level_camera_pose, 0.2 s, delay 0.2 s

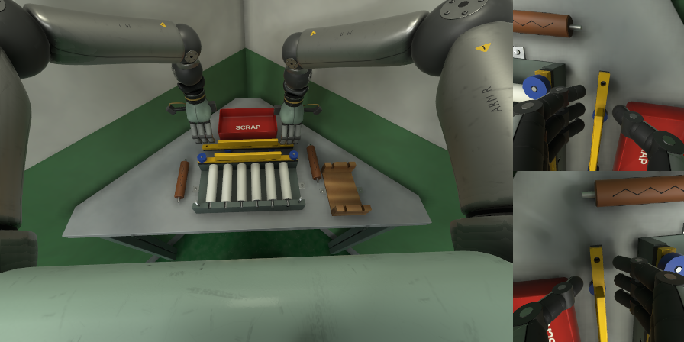R 114 559 487, 0 100 -8, 4 -8 -100, 36, tips 0 -27 145, 23 25 147, 0 26 147, -23 26 146. L -180 536 474, 1 100 -8, -6 8 100, 31, tips 0 26 145, 23 -24 146, 0 -23 146, -23 -24 146. Base. Head -2 59. Camera 640, 0 86 51, 100 0 0
R528640372500600492504492400036t500500500i500500500m500500500r500500500 L455634368501600492494508600031t500500500i500500500m500500500r500500500 B500500500 E500500

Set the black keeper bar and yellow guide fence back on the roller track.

R528641372500600493504493400036r500501500 L455641369501600493496508600031
